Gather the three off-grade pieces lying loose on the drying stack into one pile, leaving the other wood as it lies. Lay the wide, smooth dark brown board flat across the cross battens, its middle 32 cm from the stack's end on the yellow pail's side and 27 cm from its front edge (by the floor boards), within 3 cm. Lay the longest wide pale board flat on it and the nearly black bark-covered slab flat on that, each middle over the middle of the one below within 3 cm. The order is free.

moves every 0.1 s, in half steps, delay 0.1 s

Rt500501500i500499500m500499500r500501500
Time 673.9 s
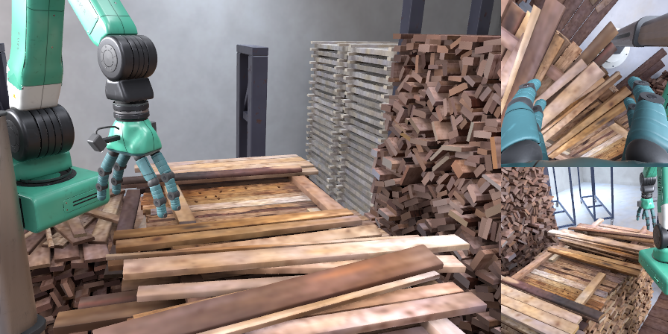C517 R450572434500600500413500550126t518426647i518574647m482574647r482426647e405459468

R508502498500494500500t500512500i500488500m500488500r500512500
R518506499500482498500
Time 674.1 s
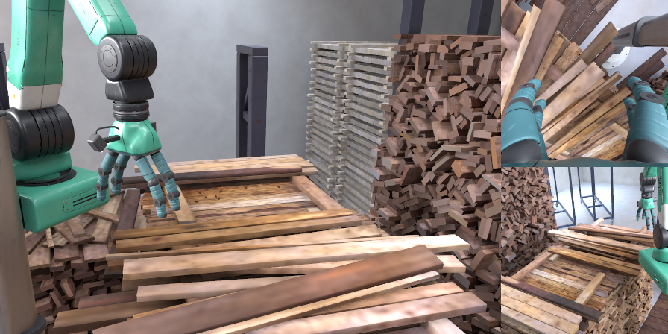C517 R451572433500600500412500548125t518429647i518571647m482571647r482429647e405459468

R534512495502466498500t500511499i500489499m500489499r500511499
R546518494502454498500t500507499i500490499m500490499r500510499
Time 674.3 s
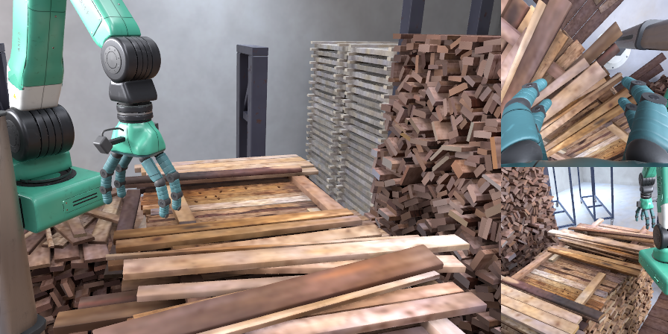C517 R454573433501600501407500538107t518438647i518562647m482562647r482438647e408460466

R558522492502442496500t500506500i500489500m500489500r500511500
R564522492504436496500t500505500i500488500m500488500r500512500
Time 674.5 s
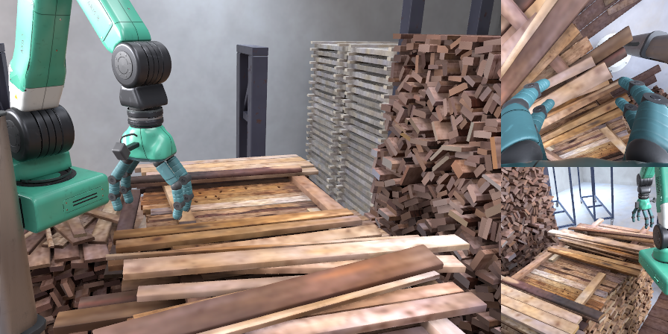C517 R460575432501600502402501518097t518442646i518556646m482556646r482444646e413462464

R568524492504432496500t500506500i500489500m500489500r500511500
R568524490502432494500t500507500i500495500m500495500r500505500
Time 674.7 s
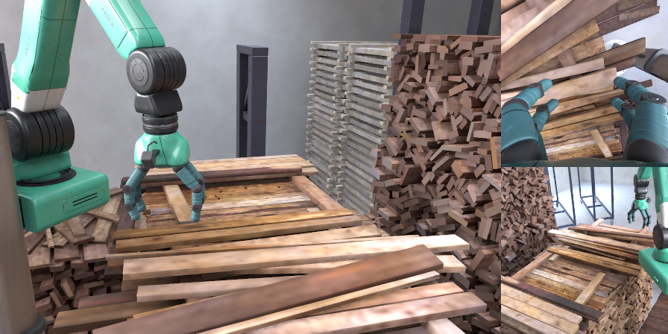C517 R467578432502600504400502493087t518445646i518549647m482549647r482451647e419465461

R568524490502432494500t500508500i500496500m500496500r500504500
R568524492504434496500t500498500i500497500m500497500r500503500
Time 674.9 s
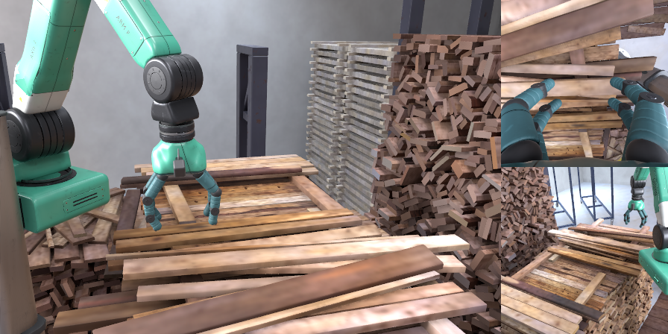C517 R475580431502600505405504468080t518450647i518546647m482546647r482454647e425469458

R568524492504434496500t500505500i500485499m500485499r500515499
R568524490502432494500t500503500i500499500m500499500r500501500
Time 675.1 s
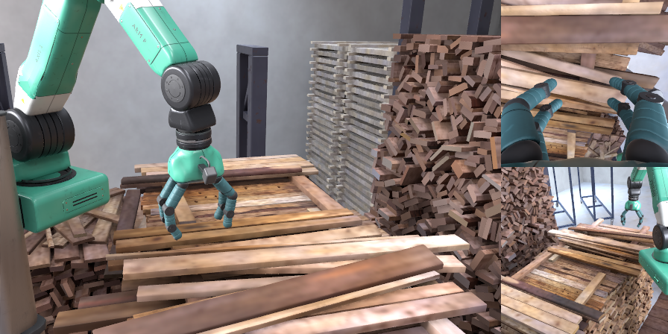C517 R482583430502600508416505446077t518449647i518543646m482543646r482457646e431473456

R568524490502432494500t500508500i500494500m500494500r500506500
R568524492504434494500t500502500i500507500m500507500r500493500
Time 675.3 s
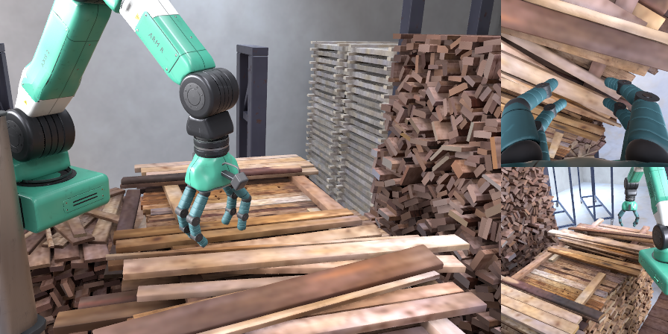C517 R491586429501600509437508423068t518455647i518540646m482540646r482460646e436477454

R568526492504432494500i500505500m500505500r500495500
R568524490502432494500
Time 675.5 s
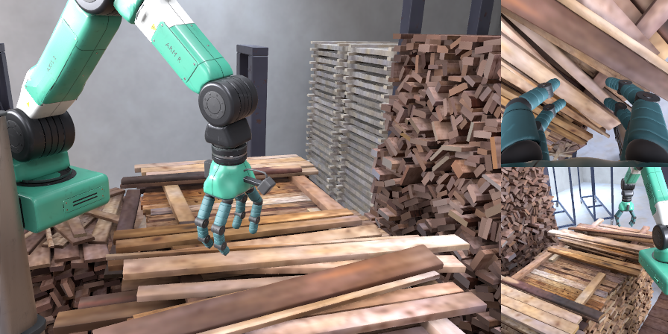C517 R497588428501599511453510412071t518455647i518542646m482542646r482458646e442482452

R568524490502434496500
R568524492502434496500
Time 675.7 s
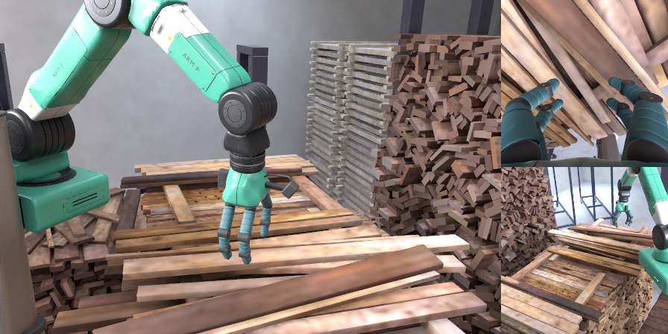C517 R504590427499599512476511404073t518455647i518544646m482544646r482456646e448488450

R566524492504434494500
R564522492504436494500
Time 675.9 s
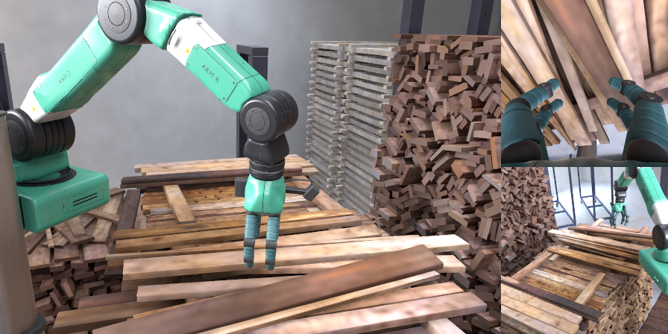C517 R511593427498599513500513401074t518455647i518545646m482545646r482455646e453495449

R556520492502444496500
R548518494502454496500
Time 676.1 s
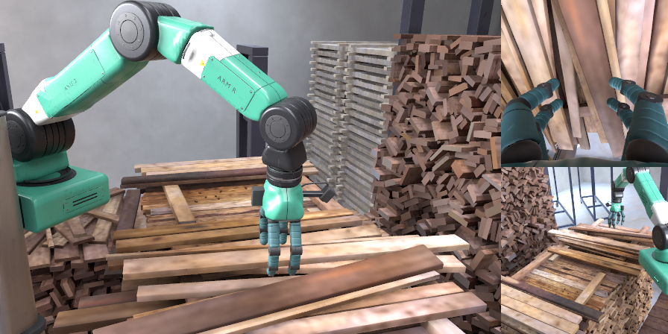C517 R518595426496599513522514403074t518455647i518545646m482545646r482455646e458502448

R536514495502464496500
R524510497500476498500
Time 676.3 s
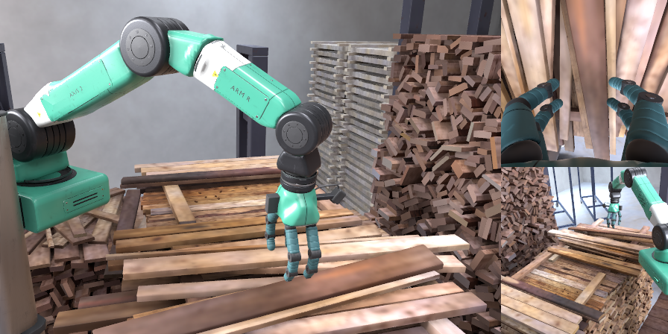C517 R522597425495599513537514408074t518455647i518545646m482545646r482455646e461507447

R514506498500486498500
R506502500500494500500
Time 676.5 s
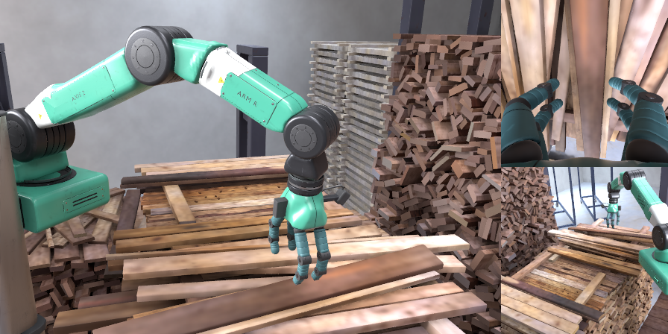C517 R523598425495599513541514410074t518455647i518545646m482545646r482455646e462509447

hold
hold
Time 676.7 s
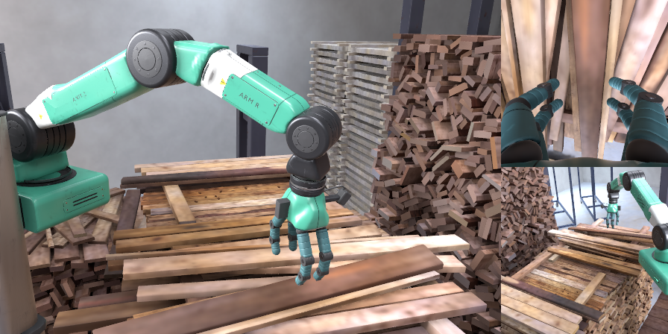C517 R523597425495599513542514410074t518455647i518545646m482545646r482455646e462510447

hold
R500514500
R500530500
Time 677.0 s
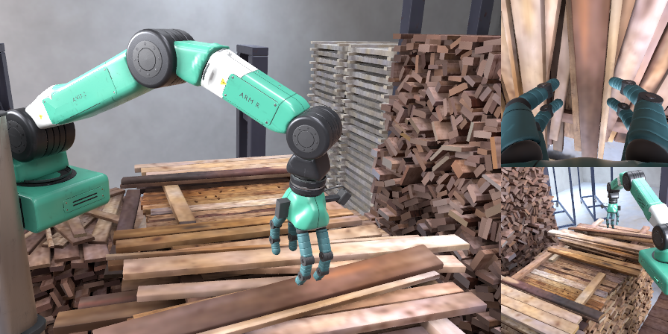C517 R524598425495599513541514410074t518455647i518545646m482545646r482455646e463510447

R500544500
R500548500
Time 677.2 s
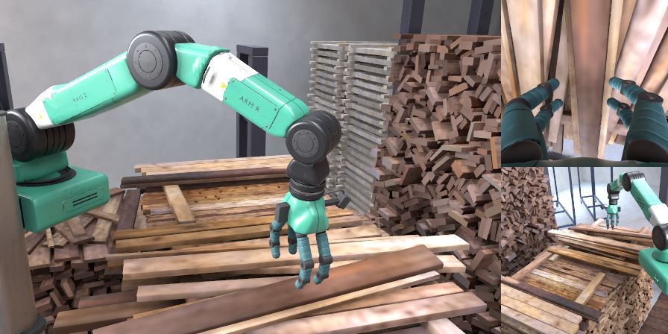C517 R524602425495599513541514410074t518455647i518545646m482545646r482455646e464512447

R500542500
R500532500
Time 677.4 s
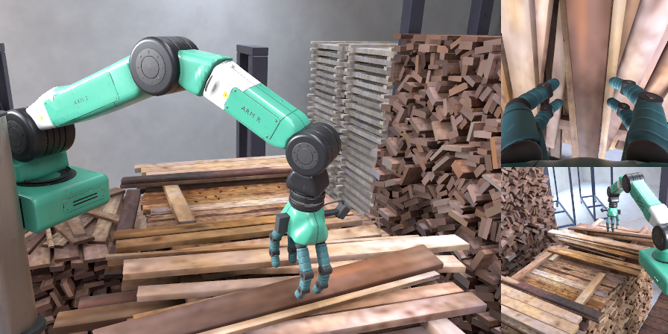C517 R523607425495599513541514410074t518455647i518545646m482545646r482455646e465515446

R500520500
R500512500
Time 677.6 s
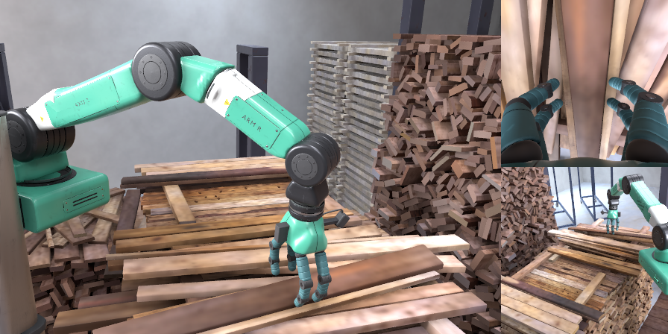C517 R524610425495599513541514410074t518455647i518545646m482545646r482455646e465516446

R500506500
hold
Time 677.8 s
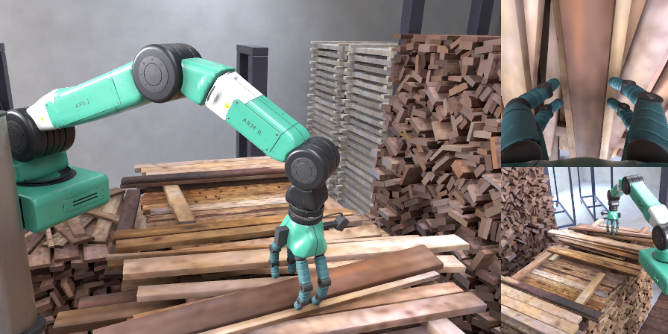C517 R524610425495599513541514410074t518455647i518545646m482544646r482455646e465516446

hold
hold
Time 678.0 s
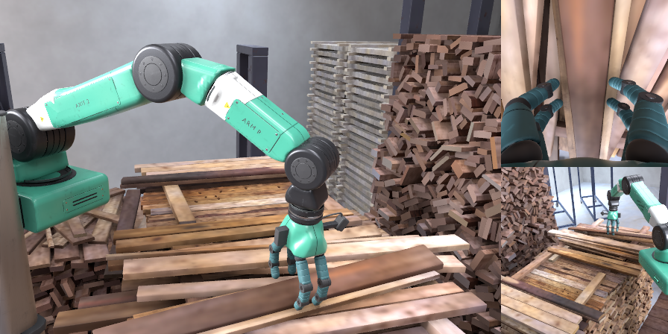C517 R524610425495599513541514410073t518455647i518545646m482544646r482455646e465516446

Rt500506500i500494500m500494500r500506500
Rt500512500i500488500m500488500r500512500
Rt500512500i500488500m500488500r500512500
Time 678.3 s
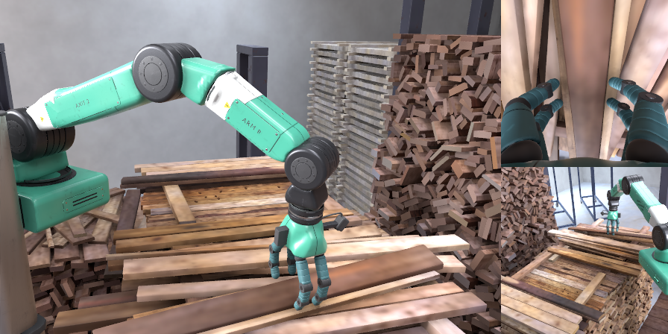C517 R524610425495599512541513410069t518458647i518543646m482543646r482458646e465516446

R500504502t500512500i500498500m500488500r500512500
Rt500501500i500496500m500497500r500503500
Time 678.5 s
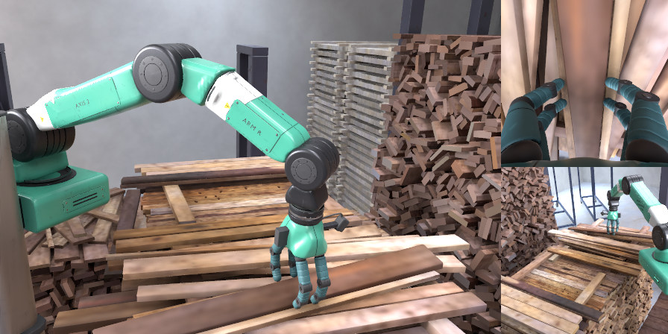C517 R524611425495599513541514410056t518465647i518538647m482537646r482465647e465516446

Rt500504499i500490499m500491499r500507499
Rt500505498i500487498m500489498r500508498
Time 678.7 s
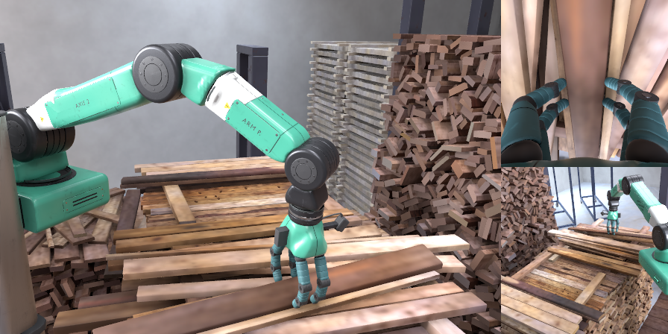C517 R524611425495599513541514410056t518465647i518538647m482537646r482466647e465516446

Ri500488498
Rm500489498r500509498
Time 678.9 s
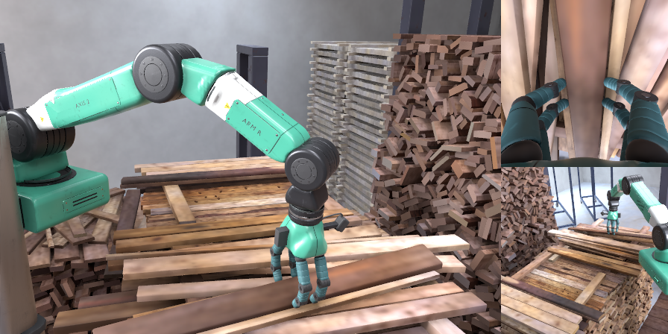C517 R524610425495599513541513410050t518467646i518534646m482534646r482468646e465516446

Rt500508499i500488499m500488499r500512498
Rt500509499i500487498m500487498r500513498
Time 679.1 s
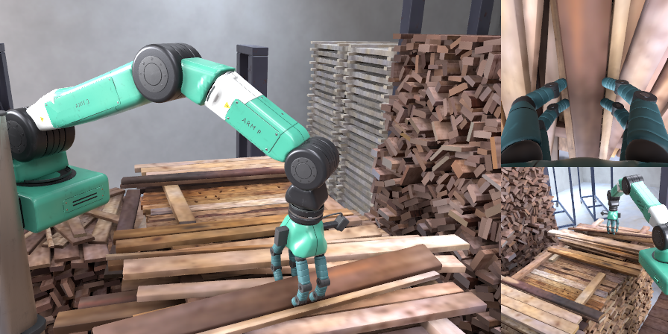C517 R524610425495599513541513410050t518468646i518534646m482534646r482468646e465516446

Rt500510499i500485498m500485498r500514498
R500502502t500510498i500483497m500483497r500515497
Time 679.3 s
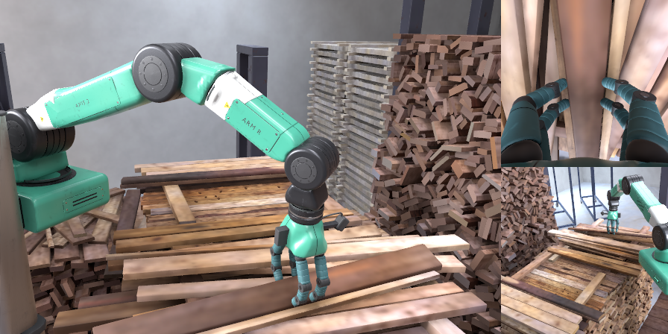C517 R524610425495599513541513410049t518469646i518534647m482534646r482469646e465516446

R500500502t500511497i500482496m500482496r500516496
R500498502t500512497i500480495m500480495r500517496
Ri500479495m500478495r500518496
R500496500t500513497i500477494m500477494r500519495
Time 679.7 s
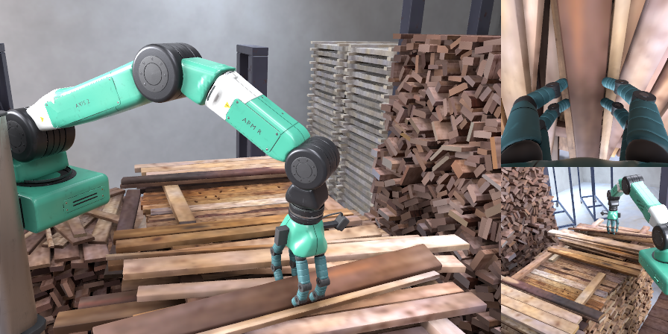C517 R524610425495599513541514410049t518469646i518534647m482534646r482469646e465516446

Rt500514497i500476494m500476494r500521495
R500494500t500515496i500474493m500474493r500522494
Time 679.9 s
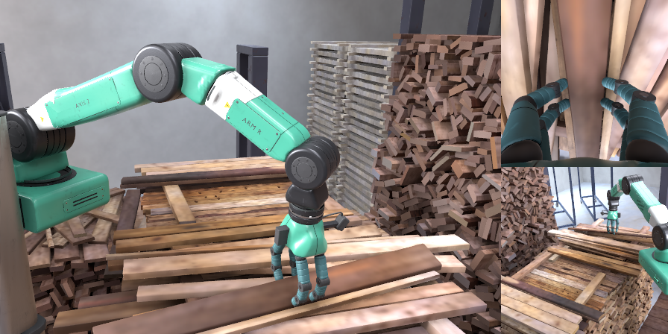C517 R524610425495599513541514410049t518469646i518534647m482534646r482469646e465516446

R500490500t500516496i500473492m500473492r500523493
R500480500t500517495i500472491m500471491r500524493
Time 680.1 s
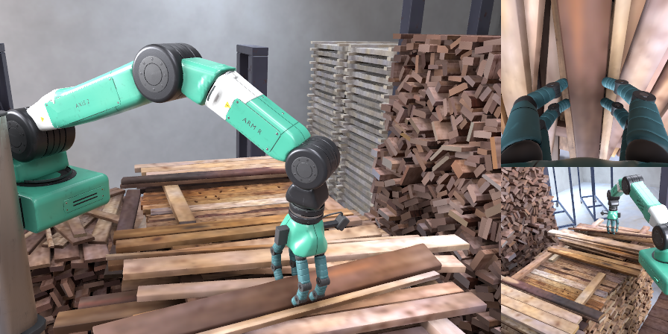C517 R524610425495599513541514410049t518469646i518534647m482534647r482469646e465515446

R500468500t500518495i500470490m500470490r500526492
R500458500
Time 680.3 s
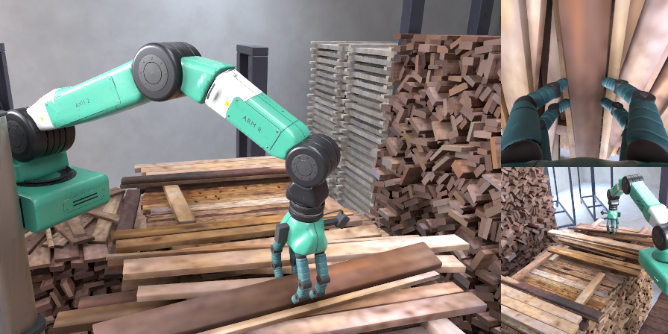C517 R524607425495599513541514410048t518469646i518534647m482534647r482470646e464514447

R500454500t500519494i500468489m500468489r500528491
R498462500t500520494i500466488m500466488r500529490
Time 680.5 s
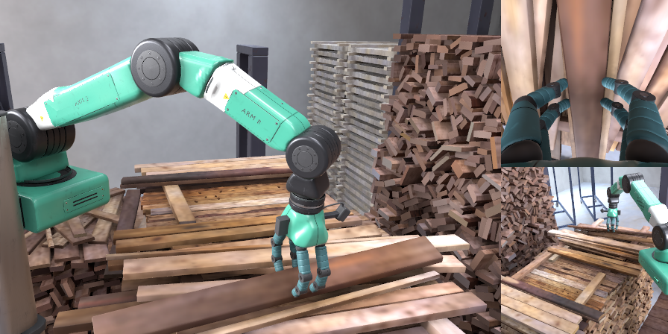C517 R524603425495599513541514410048t518469646i518534647m482534647r482470646e463512447

R500472500t500521494i500465488m500465488r500530490
R500484500t500522493i500464487m500464487r500531489
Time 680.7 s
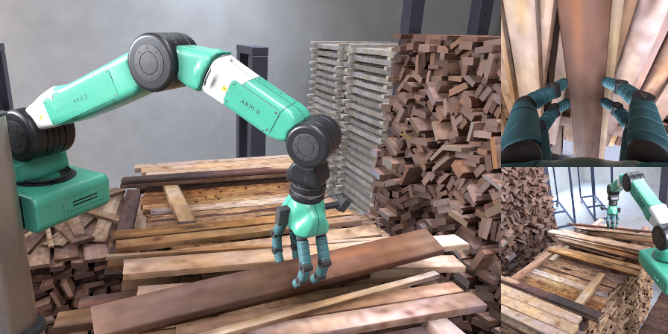C517 R524599425495599513541514410048t518470646i518534647m482534647r482470646e463510447

Rt500523493i500463486m500463486r500533488
Rt500524492i500461485m500461485
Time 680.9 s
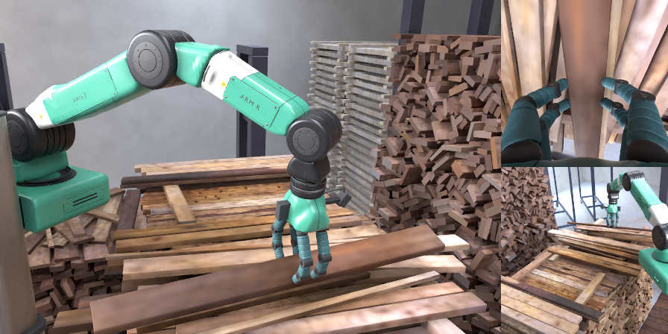C517 R524598425495599513541514410048t518470646i518534647m482534647r482470646e463510447

Ri500460484m500460484r500535487
R500498502t500525491i500459483m500459483r500536486
R497498518498502500500
R495496538
